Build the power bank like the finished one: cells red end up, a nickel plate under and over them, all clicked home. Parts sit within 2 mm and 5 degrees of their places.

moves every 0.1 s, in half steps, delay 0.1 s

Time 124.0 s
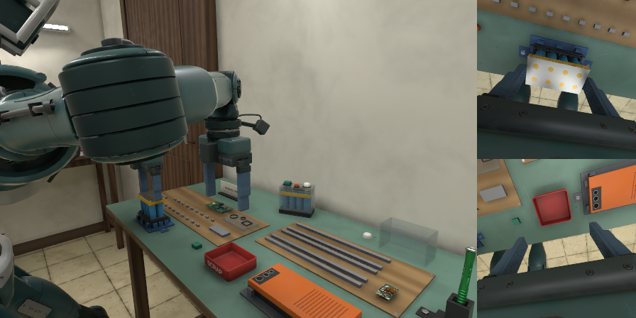C512 R486552384500600500563500422099e472502310 L427567445501600501562500421090e385515507

L500500500500500500510
L500500500500500500506
hold
hold
L500490500
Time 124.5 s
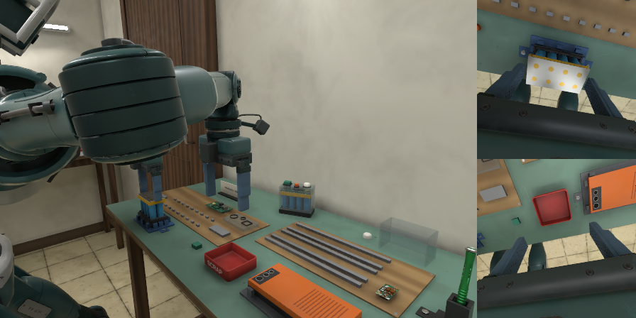C512 R486552384500600500563500422099e472502310 L427567445501600501562500421096e385515507

L499474502
L489462514
L474462533
L460472553
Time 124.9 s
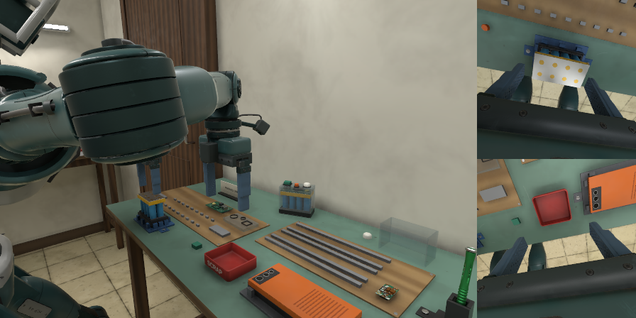C512 R486552384500600500563501422099e472502310 L426562447501600501562500421096e384512508

L446484570
L438490581
L435494584
L437494585
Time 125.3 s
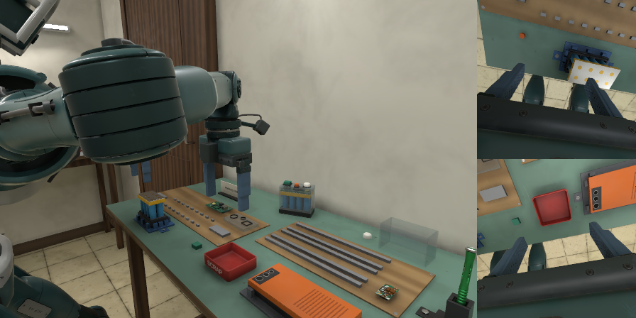C512 R486552384500600500563501422099e472502310 L414558462501600501562500421096e368510517

L437494585502498501500
R513498500498506499460 L434494585
R534496502498516499460 L434494585
R557492502500524500460 L434492585
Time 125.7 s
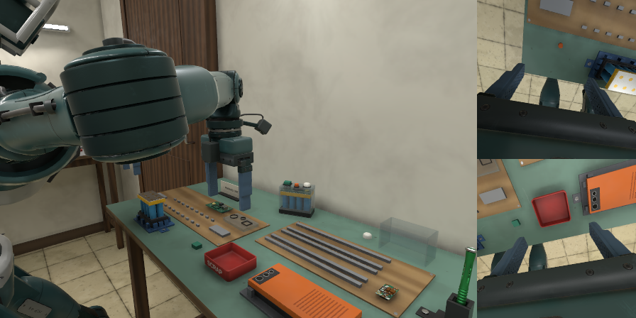C512 R488551384500600500560500420094e472502310 L400557480501600501562500422096e343510523

R576490502500532500460 L434492585
R586488502500536500460 L434494585
R590488503501540498467 L435494587
R592488504501540498500 L434494585
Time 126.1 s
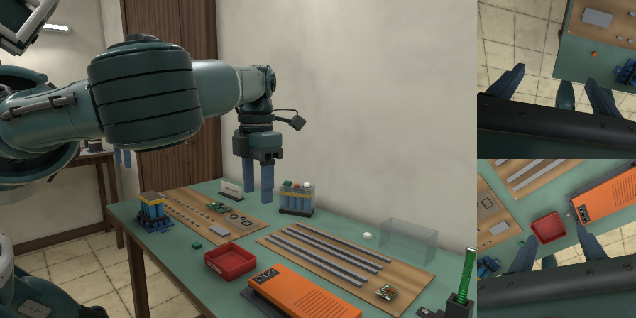C512 R504549385499600500540500408058e475500315 L387555498501600501562500422096e318510521

R592488504500540500500 L435492584500500503500
R592488504500540500500e522480549 L435492584
R592488504501540498500 L435494584
R593486503500540497500 L432494584
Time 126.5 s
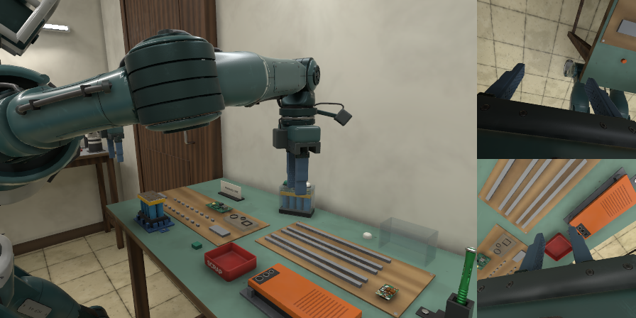C512 R524547386499600500511500401038e479497324 L373554516500600500562500422096e300509514

R593488503498540499500 L434494583
R592488504500538500500 L441494576
R587488503501536498500 L449494567
R577490503500532497500 L456496555502498501500
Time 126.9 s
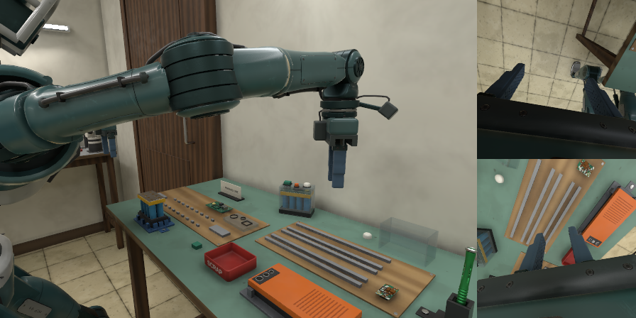C512 R546544387499600500479500402038e485495342 L359552534501600500562500422096e290507507

R562492503500528497500 L465496544
R540494504498518499500 L477498528
R519496502 L490498512
hold
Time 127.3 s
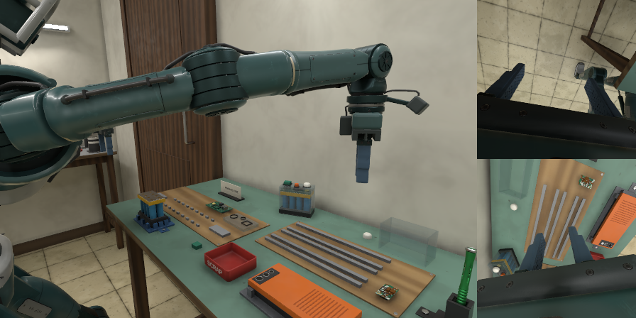C512 R554543387499600500466500406038e486495355 L354552541500600500563500422096e288507506

R501500498501500498500 L500500500500500500500
hold
hold
B500499500
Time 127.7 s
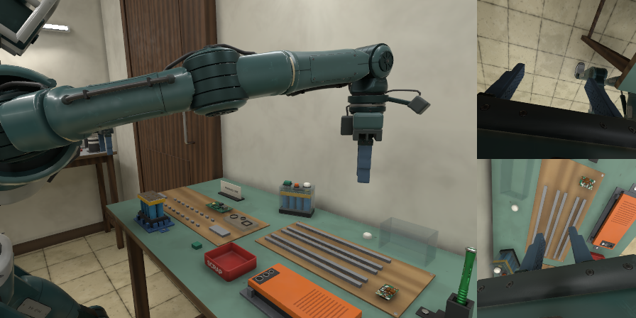C512 R555543387500600500466500406038e486495356 L354552541500600500563500422096e288507505

B501496500
B502491500
B503485500
B505481500
